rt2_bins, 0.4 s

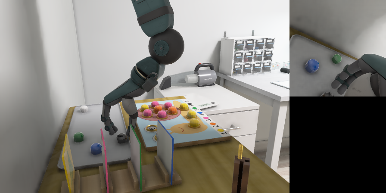R 426 -93 835, 1 0 -100, 96 -29 1, 31, tips 15 24 124, 21 70 125, 4 70 126. Camera 323 413 1085, 7 -95 -30, -100 -7 -4

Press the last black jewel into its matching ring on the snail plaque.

0 134 127 122 128 128 128 172 128 128 128 128 128 128 128 128 128
